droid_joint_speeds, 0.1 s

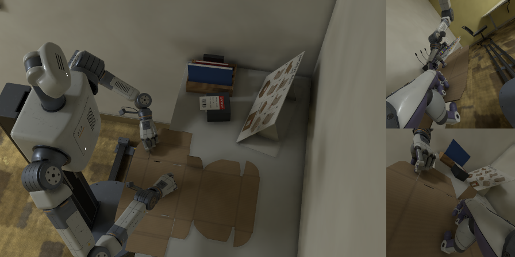R joints 33 32 -86 100 25 -25 14, 370 33 5, 8 19 -98, 37 90 20, 25, tips 17 19 106, 17 75 107, 6 43 75, -10 40 66, -21 39 60. L joints -37 34 -2 101 105 -51 -107, 236 213 -9, 16 -39 -91, -33 84 -42, 24, tips 17 -20 106, 16 -74 107, 6 -43 74, -10 -40 66, -21 -39 60. Torso joints 770. Camera 686 -720 1793, -13 51 -85, 98 20 -3

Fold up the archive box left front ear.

[0.01, 0.00, 0.00, -0.01, 0.01, 0.00, 0.00, 0.72, 0.000, 0.000, 0.000, 0.000, 0.000, 0.000, 0.000, 0.000, 0.000, 0.000, 0.000, 0.000, 0.000, 0.000, 0.000, -0.21, 0.16, 0.01, 0.62, -0.27, 0.24, 0.56, 0.75, 0.000, 0.000, 0.000, 0.000, 0.000, 0.000, 0.000, 0.000, 0.000, 0.000, 0.000, 0.000, 0.000, 0.000, 0.000, 0.000]
